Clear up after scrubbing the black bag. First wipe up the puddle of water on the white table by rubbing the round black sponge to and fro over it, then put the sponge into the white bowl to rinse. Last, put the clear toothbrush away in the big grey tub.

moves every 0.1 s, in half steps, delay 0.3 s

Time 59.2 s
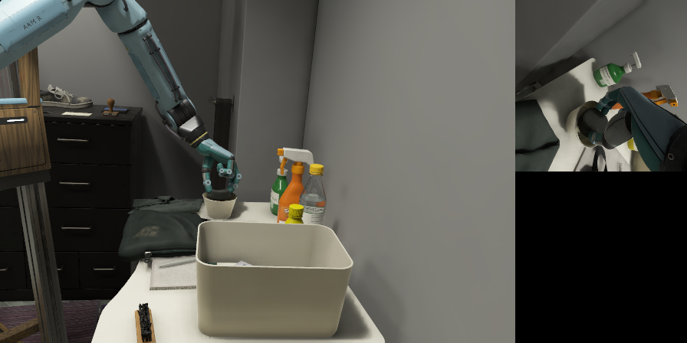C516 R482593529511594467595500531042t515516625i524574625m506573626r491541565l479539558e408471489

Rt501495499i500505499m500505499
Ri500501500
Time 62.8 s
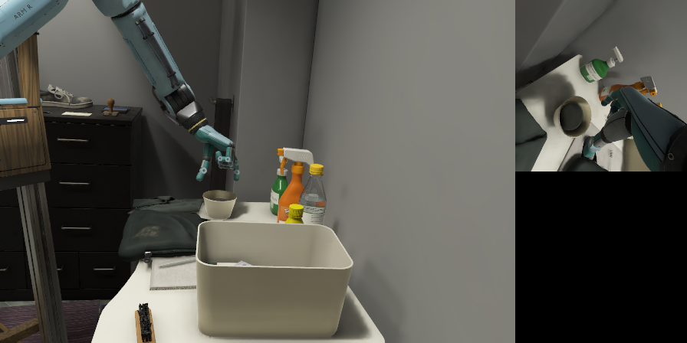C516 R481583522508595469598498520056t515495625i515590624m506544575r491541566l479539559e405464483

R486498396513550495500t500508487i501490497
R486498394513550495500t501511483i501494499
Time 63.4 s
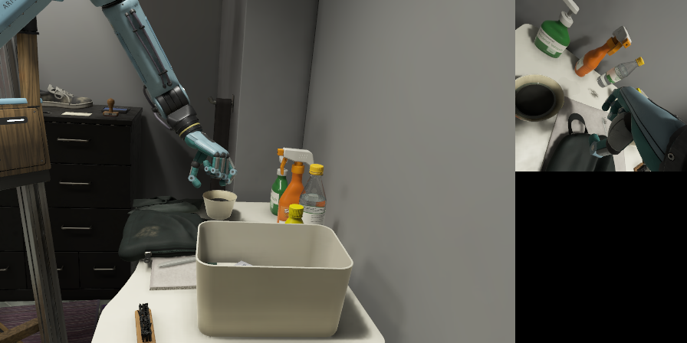C516 R478583498501598478598494480030t516512613i517571608m506544575r491541566l479539559e403458477

R486502394513550495500t500501500i500497499m500500499
R484508397513550495500t500496500i500499500m501500500
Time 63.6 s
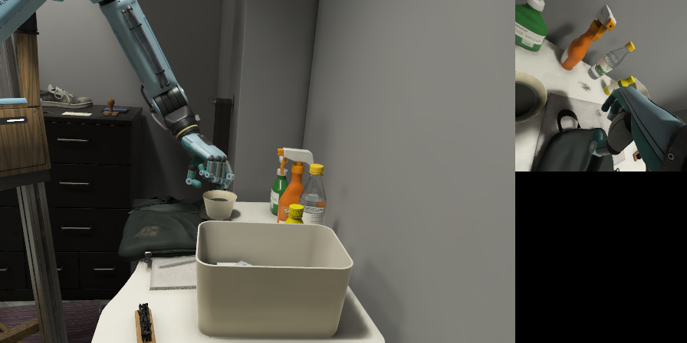C516 R477583490500598482594494467023t516518607i517569608m506544575r491541566l479539559e402456475

R485520400513550495500t500499500
R485534406513548495500t501504500e521510490
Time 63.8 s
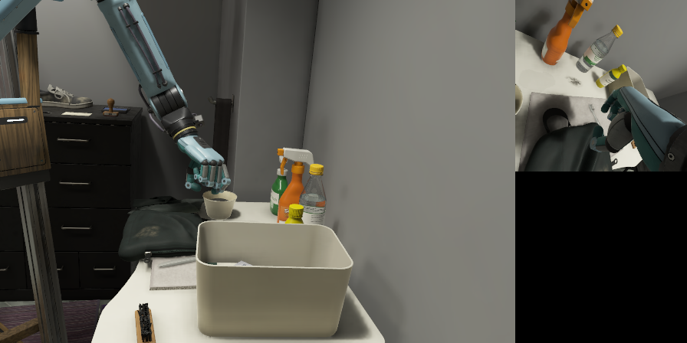C516 R476583481499599485589494454017t517524606i517567608m506544574r491541566l479539559e402455472

R487548416513546495500
R488556428511544495500t500505500m499500500
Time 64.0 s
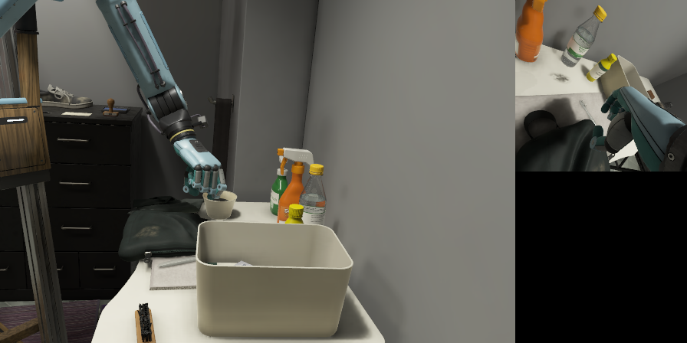C516 R475583473499599489582495442017t517522606i517566608m506543574r491541566l479539559e403454470

R492552447508536497500t500502499i501497499m499500499
R494542461506528497500t500501500i500500499m499500500
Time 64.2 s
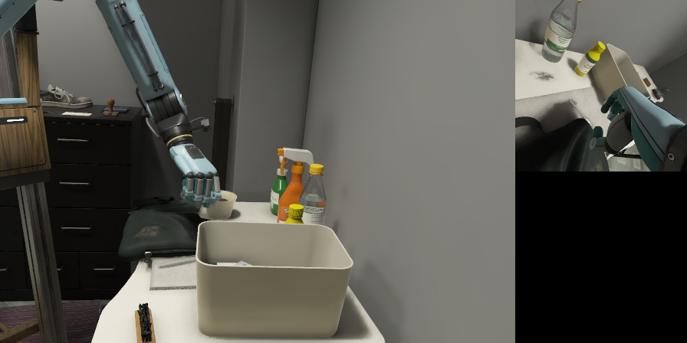C516 R474586466499600493573496432017t517523607i517566608m507543574r491541566l479539559e404455468

R496526479504516498500i500499500
Ri499501500
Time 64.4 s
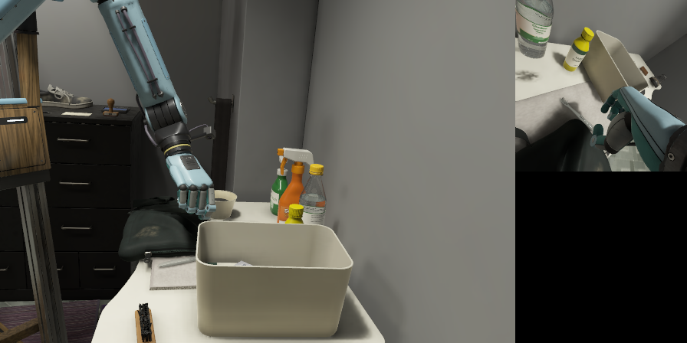C516 R473590460499600497564498423014t517526607i517566608m507543574r491541566l479539559e407457469

hold
Ri500501500
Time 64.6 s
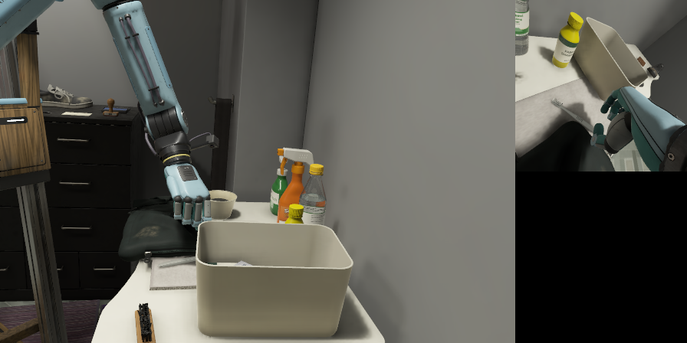C516 R473594456500600499556499417012t517527606i518565607m506543574r491541566l479539559e410459469

R498498500
hold
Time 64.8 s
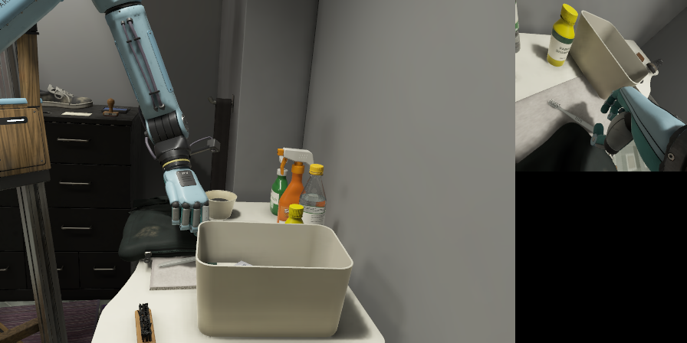C516 R473596455500600500554500416012t517527607i518565607m506543574r491541566l479539559e411460469

R498508500500502500500
R498526500
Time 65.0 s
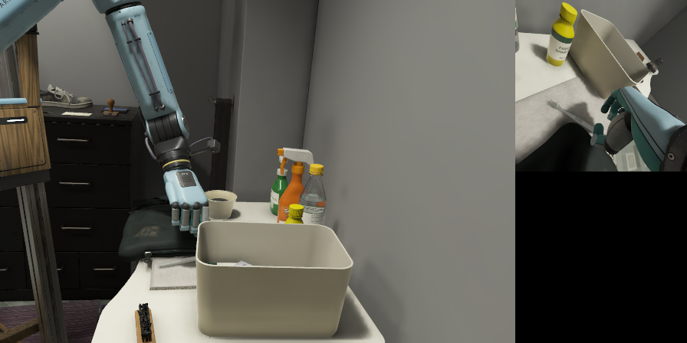C516 R473596455500600500554500416012t517527607i517566607m506543574r491541566l479539559e411460469

R496550500500504500500
R496568500500504500500e531554542
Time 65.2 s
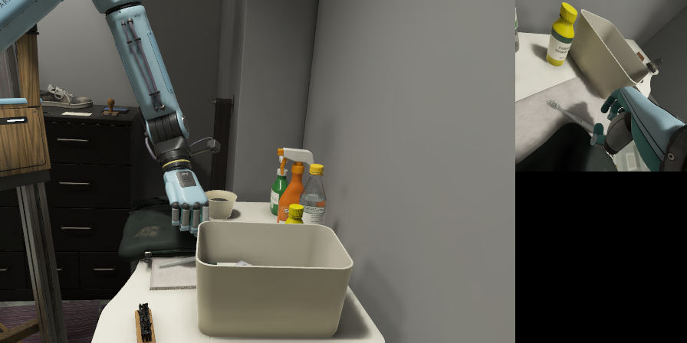C516 R473596455500600500554500416013t517527607i518566607m506543574r491541566l479539559e411460469

R498570500
R498562500
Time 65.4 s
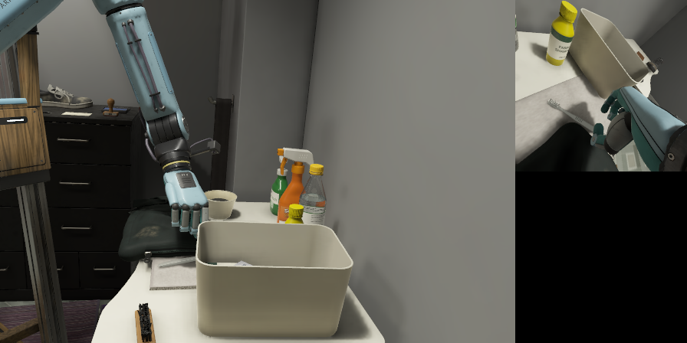C516 R472597455500600500553500415013t517527607i518566607m506543574r491541566l479539559e412461470

R498548500t500501500
R498538500
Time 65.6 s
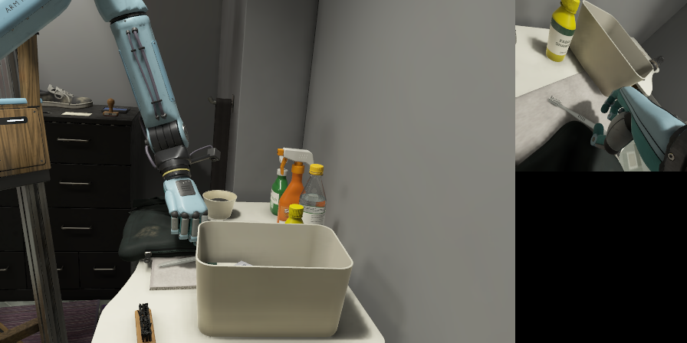C516 R472602455500600500552500415013t517527607i518566607m506543574r491541566l479539559e415465472

R498528500
hold
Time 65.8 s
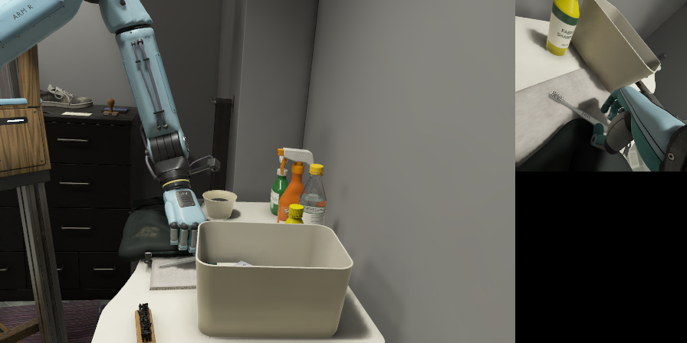C516 R472608455500600500552500414013t517527607i518566607m506543574r491541566l479539559e417469476

hold
hold
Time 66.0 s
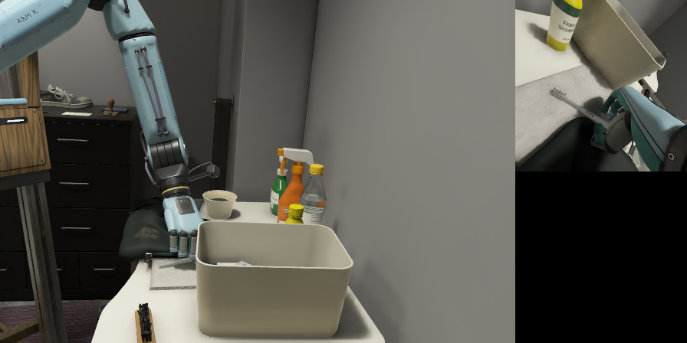C516 R472612455500600500552500414012t517527607i518566607m506543574r491541566l479539559e418472478

hold
Rt500501500i500499500
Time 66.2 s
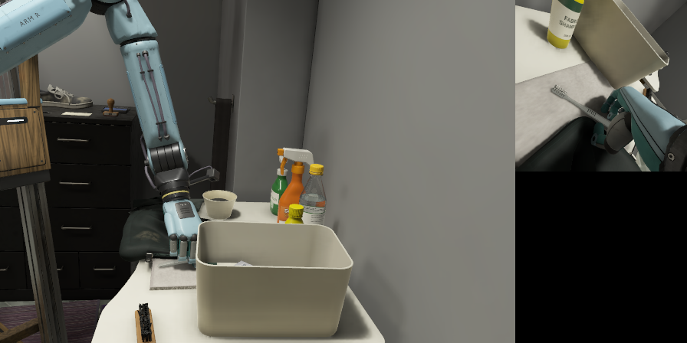C516 R472613455500600500552500414012t517528606i518566607m506543574r491541566l479539559e419474479

Rt500504500i500495500
hold
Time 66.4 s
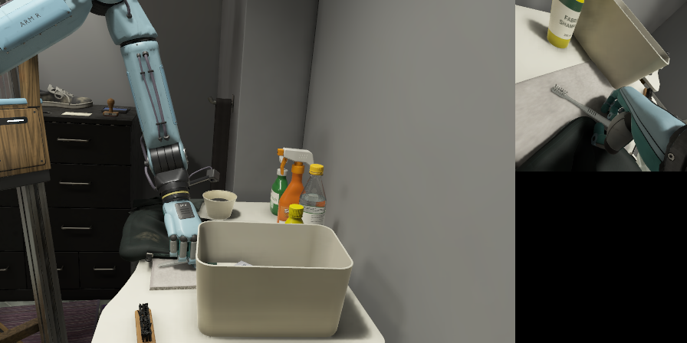C516 R472613455500600500552500414011t517528606i518566607m506543574r491541566l479539559e419474479

hold
Ri501495500
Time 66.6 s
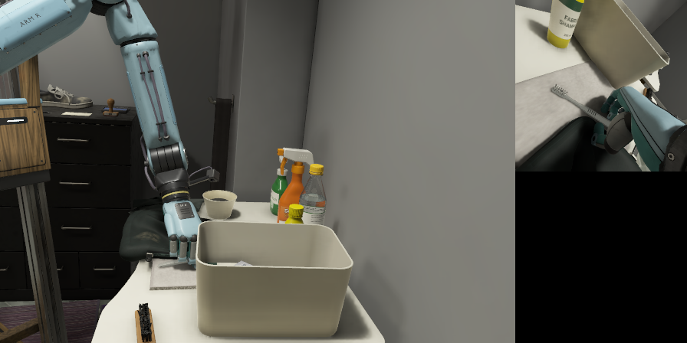C516 R472613455500600500552500414011t517529606i518566607m506543574r491541566l479539559e419474479

Rt501502501i501495500
Ri501495500
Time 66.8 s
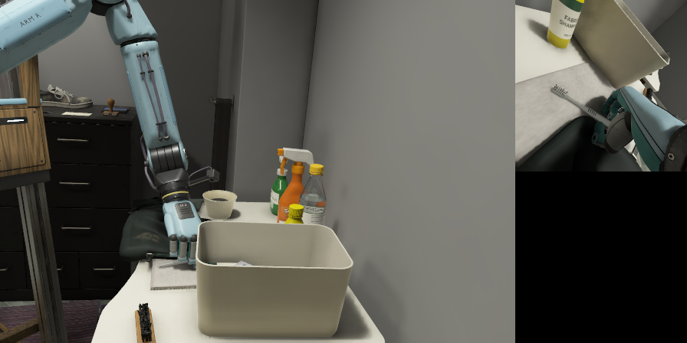C516 R472613455500600500552500414008t517531606i518564608m506543574r491541566l479539559e419474479

Rt500503501i500495500
Rt500503500i500495500
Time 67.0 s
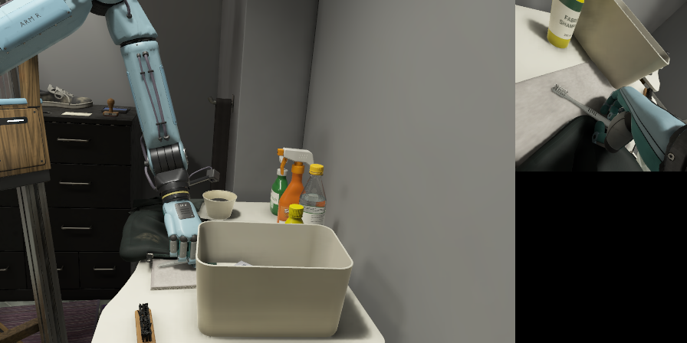C516 R472613455500600500552500414006t517532606i518562608m506543574r491541566l479539559e419474479

Rt500504500i500494500
Rt500499500i500498499
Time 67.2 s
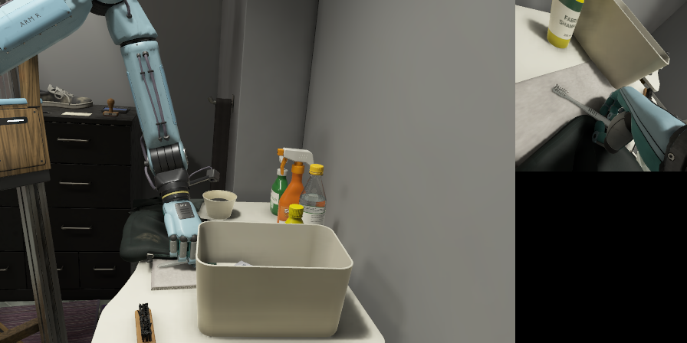C516 R472613455500600500552500414004t517532606i519560608m506543574r491541566l479539559e419474479

Rt501502499i501496498m500500499
Rt501505497i502493496m500500497r499500497l500500498
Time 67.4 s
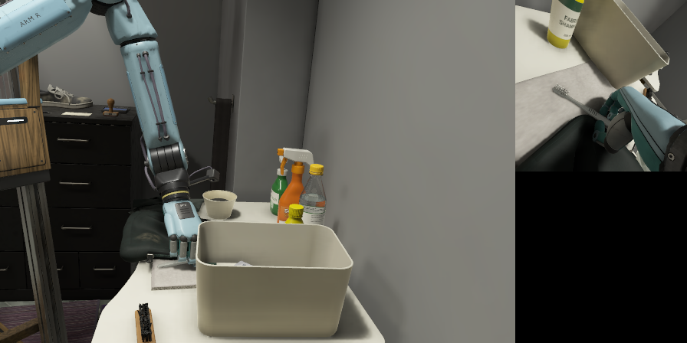C516 R472613455500600500552500414003t517533606i518558609m506543574r491541566l479539559e419474479

Rt501507497i502492496
Rm501500497l501500497
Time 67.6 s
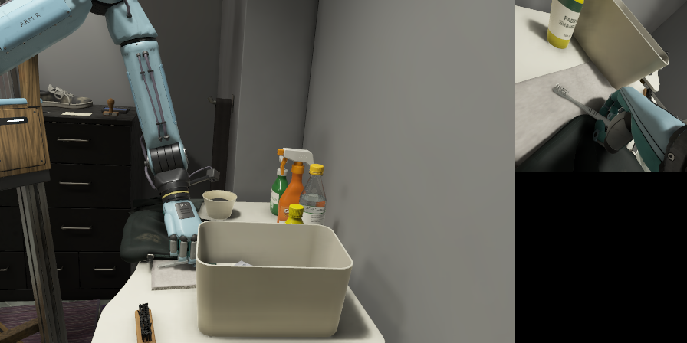C516 R472613454500600500552500414002t517534607i518558609m506543574r491541566l479539559e419474479

Rm501500497r500500497
Rm500500497l501501498
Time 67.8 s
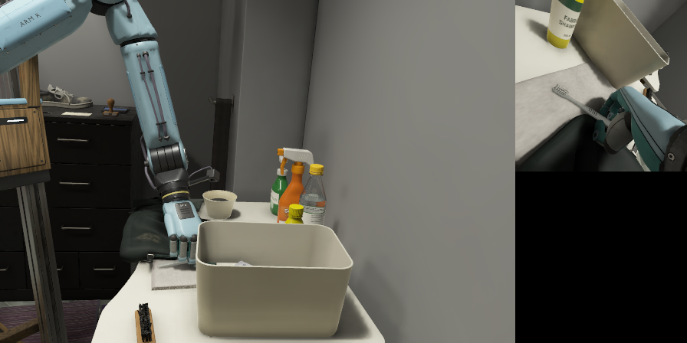C516 R472613454500600500552500414001t518534606i519557608m506543573r490541565l479539559e419474479

Rm500500497r500500497l500500498
Rm500500497r500500497l500500498
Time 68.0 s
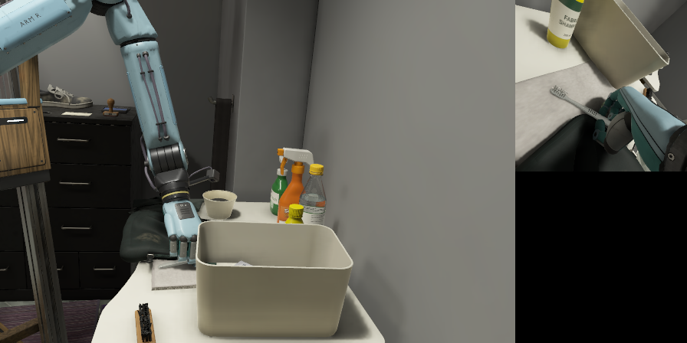C516 R472613454500600500552500414000t518535605i520556608m506543571r490541563l479539557e419474479

hold
Rm500500497r500501497l500501498
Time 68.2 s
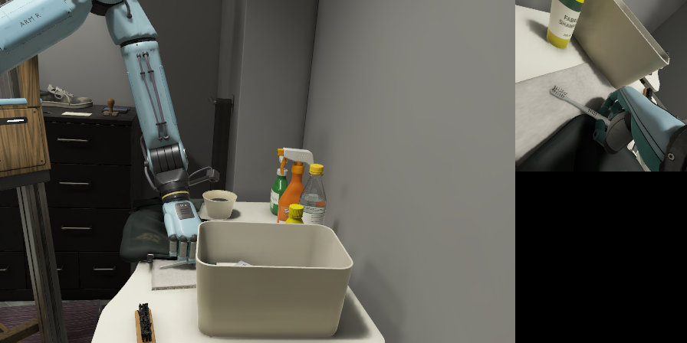C516 R472613454500600500552500414000t518535605i520556608m507543569r490541561l479539556e419474479

hold
hold
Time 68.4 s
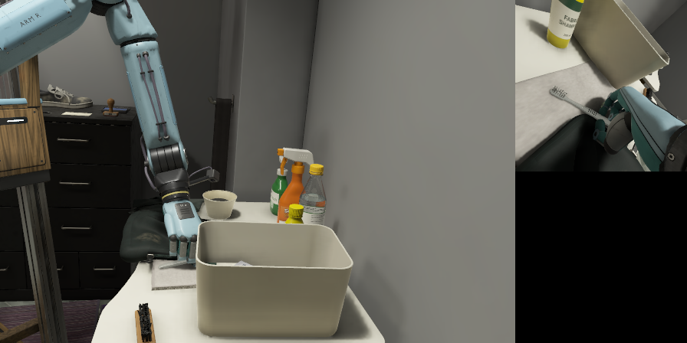C516 R472613454500600500552500414000t518535605i520556608m506543567r490541560l479540555e419474479

Rm500501498r500501498l500501498
hold
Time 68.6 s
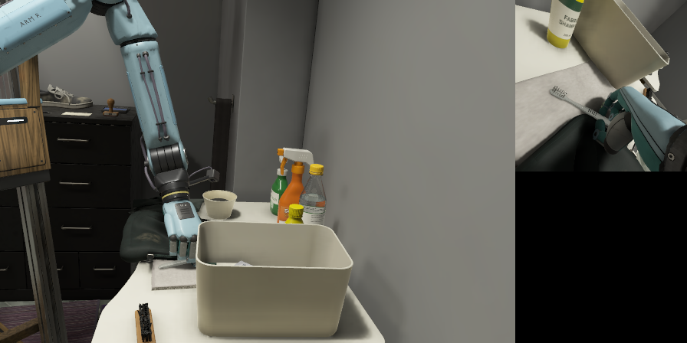C516 R472613454500600500552500414000t518535605i520556608m507543566r490541559l479540554e419474479

hold
hold
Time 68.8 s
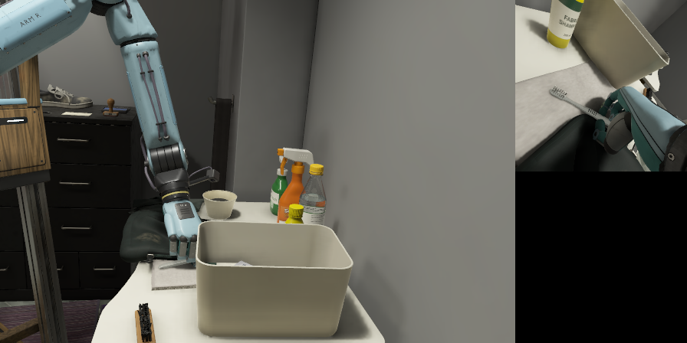C516 R472613454500600500552500414000t518535605i520556608m506543564r490541557l478540553e419474479

hold
hold
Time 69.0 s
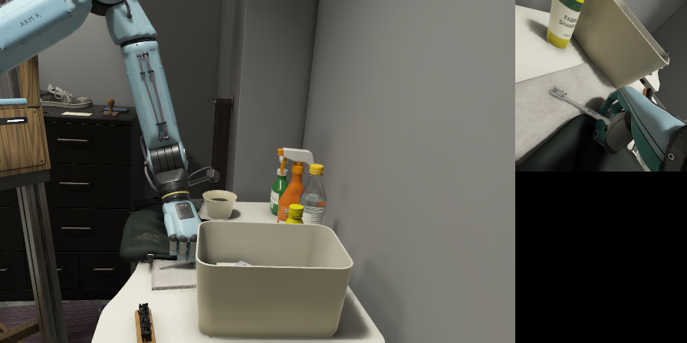C516 R472613454500600500552500414000t518535605i520556608m506544563r490542556l478541551e419474479

R498490500
R498482502
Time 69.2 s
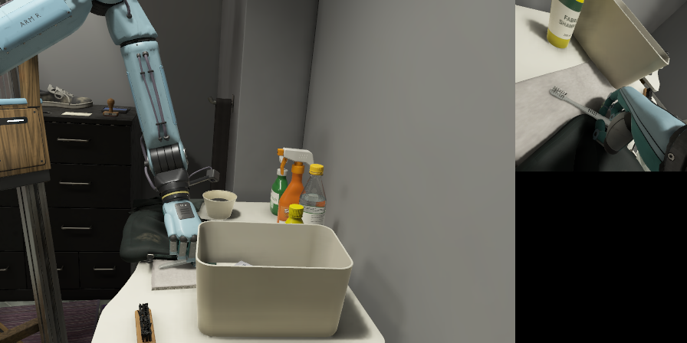C516 R472613454500600500552500414000t518535605i520556608m506544563r490542556l478541551e419474479

R498468500500502500500
R498458500500504500500
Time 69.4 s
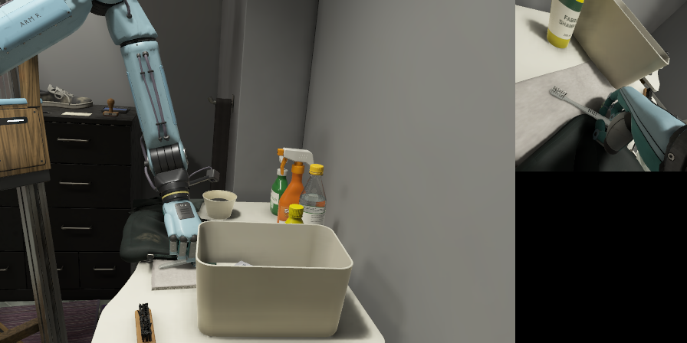C516 R472613454500600500552500414000t518535605i520556608m506544563r490542556l478541551e419474479

R500434496500510500500
R500410496500512500500
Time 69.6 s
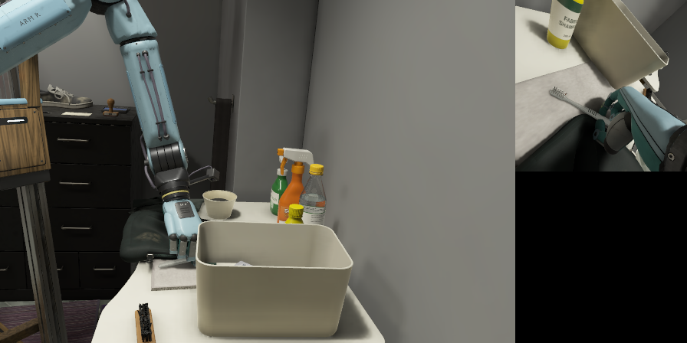C516 R472613455500600500552500414000t518535605i520556608m506544563r490542556l478541551e419473478

R503384494500516500500e453424438
R503368492500518500500
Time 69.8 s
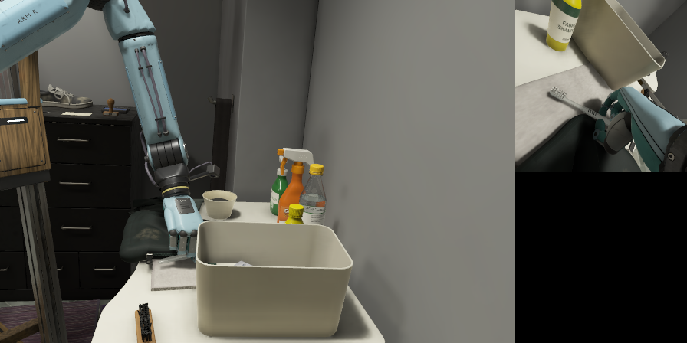C516 R472610455500600500551500414000t518535606i520556608m506544563r490542556l478541551e418471476

R510362483500522500500
R522366470500522500500
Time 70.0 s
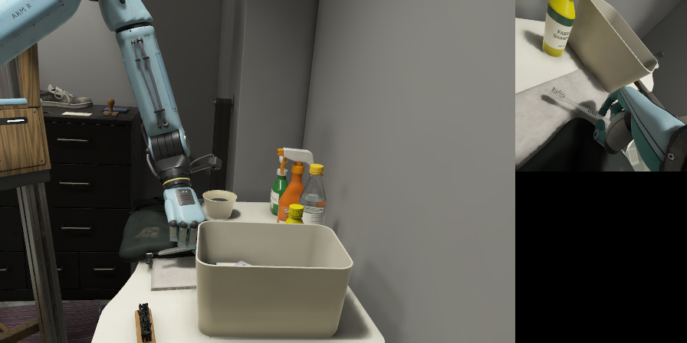C516 R472604454500600500548500412000t518535606i520556608m506544563r490542556l478541551e416466472

R542386446500522500500
R559412424500520500500
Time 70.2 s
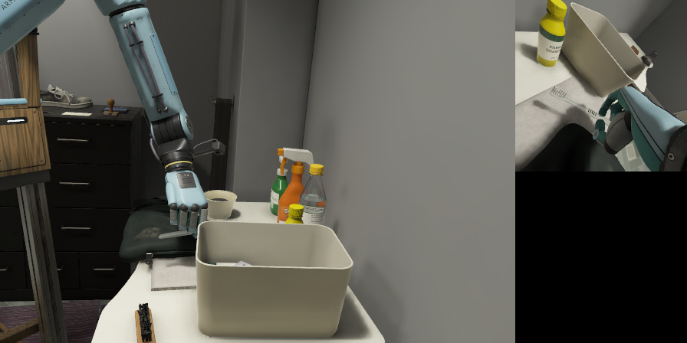C516 R473594454500600500544500410000t518535606i520556608m506544563r490542556l478541551e412460467

R575446406500522500500e523502454
R584472395500522500500e545520461
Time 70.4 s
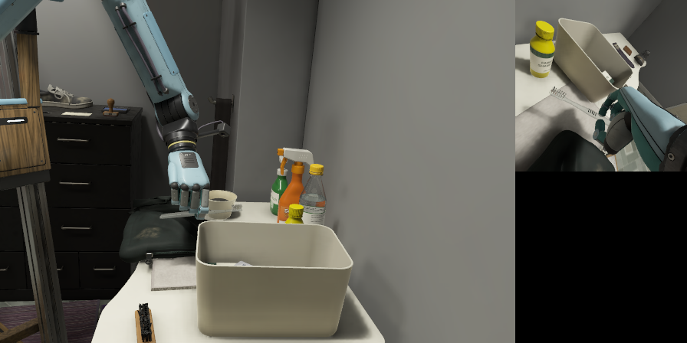C516 R474583452500600500538500408000t518535606i520556608m506544563r490542556l478541551e407454461

R589488389500522500500e558532464
R589496389500520500500e565540461
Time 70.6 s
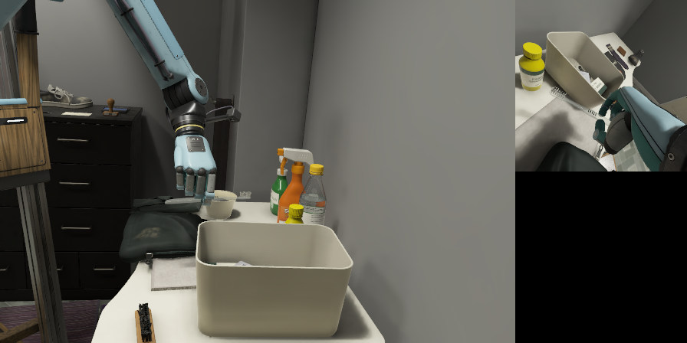C516 R478575447500600500533500406000t518535606i520556608m506544563r490542556l478541551e406451456

R587500393500520500500e565544461
R580508402498518500500
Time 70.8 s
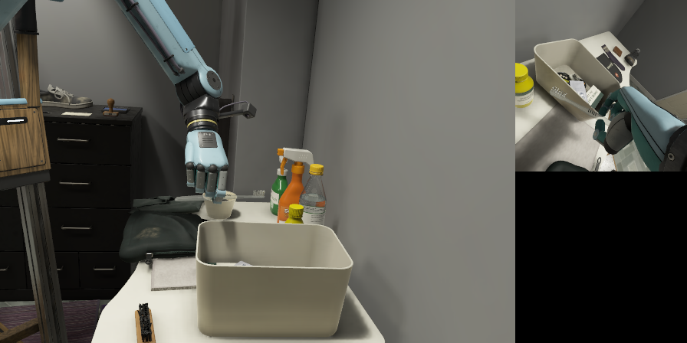C516 R485572439500600500527500404000t518535606i520556608m506544563r490542556l478541551e409452453

R559518424498516500500
R540528450498512498500
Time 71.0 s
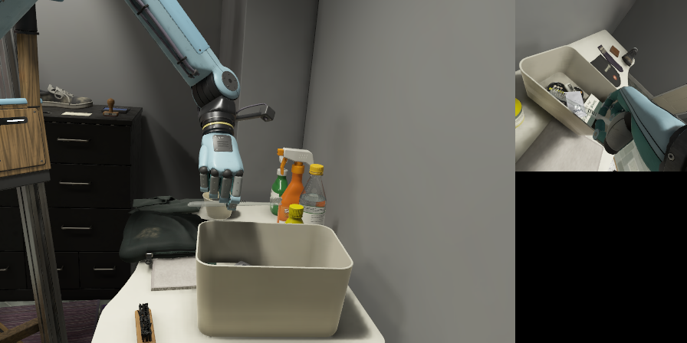C516 R492572430500600500521500402000t518535606i520556608m506544563r490542556l478541551e414455450

R519524474
hold
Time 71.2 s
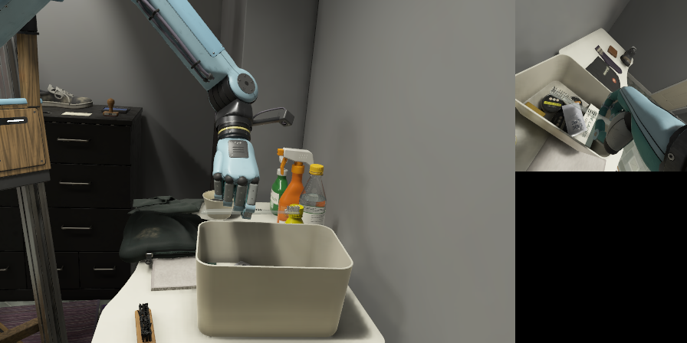C516 R498572424500600500517500402000t518535606i520556608m506544563r490542556l478541551e419459447

hold
hold
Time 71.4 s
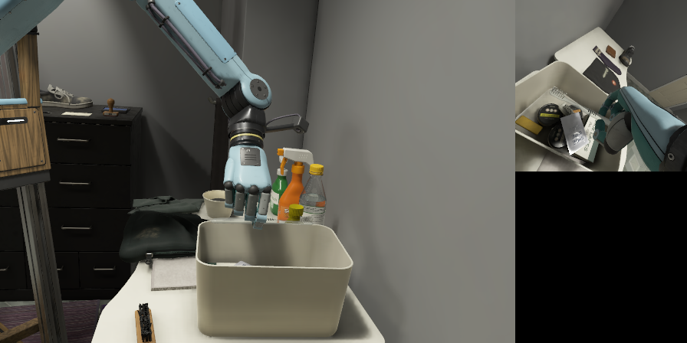C516 R503574417499600500512500401000t518535606i520556608m506544563r490542556l478541551e423462445

hold
hold
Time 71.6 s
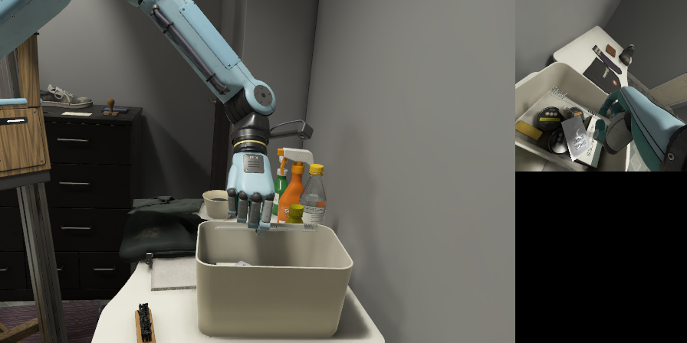C516 R505576416500600500511500401000t518535606i520556608m506544563r490542556l478541551e425464444

hold
R498496502
